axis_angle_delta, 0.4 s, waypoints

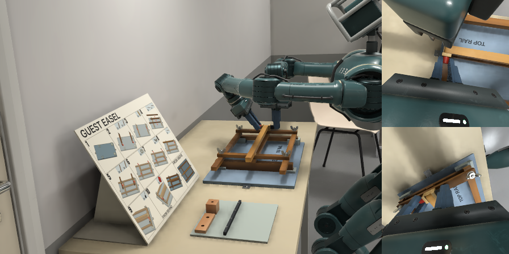R 357 5 863, -3 0 -100, -97 25 2, 0. L 432 5 863, -56 -15 -82, 1 98 -18, 14. Base. Camera 150 1702 1323, 30 -92 -26, -95 -29 -6

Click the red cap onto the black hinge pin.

right position: 1.3 0.0 -0.4; rotation: 0.05 -0.84 -0.54 1.3; gripper: 0.0
left position: -1.5 0.0 -0.5; rotation: 0.18 0.85 -0.49 1.7; gripper: 0.0
base: 0.0 0.0 0.0
